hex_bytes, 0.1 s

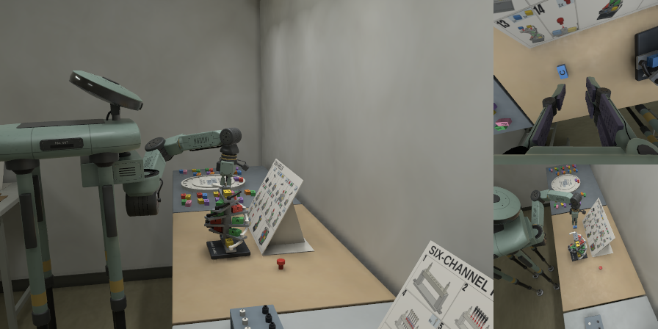R -96 484 1748, -11 99 1, -13 -1 -99, 35. Base. Camera 1478, 0 20 98, 100 2 0

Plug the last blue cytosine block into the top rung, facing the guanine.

8107738D17E17C4739B4A800800800
